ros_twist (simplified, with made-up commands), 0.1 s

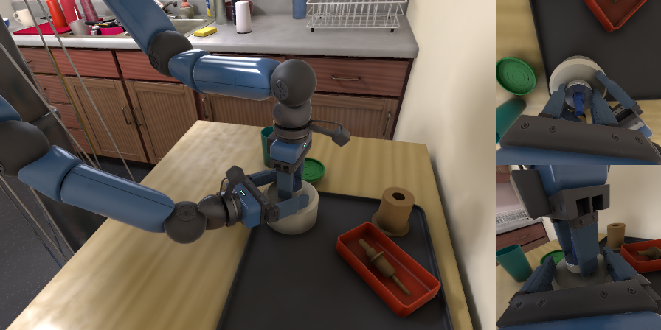R 645 91 91, 55 83 -10, 84 -55 0, 90. L 649 96 95, 0 0 -100, -1 -100 0, 47. Base. Camera 820 -355 512, -41 69 -60, 88 47 -6

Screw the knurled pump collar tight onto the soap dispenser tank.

right_twist: {linear: {x: 0.000, y: 0.000, z: 0.000}, angular: {x: 0.00, y: 0.00, z: 0.00}}
right_gripper: {position: 0.090}
left_twist: {linear: {x: 0.000, y: 0.000, z: 0.000}, angular: {x: 0.00, y: 0.00, z: 0.00}}
left_gripper: {position: 0.062}
cmd_vel: {linear: {x: 0.000, y: 0.000}, angular: {z: 0.00}}
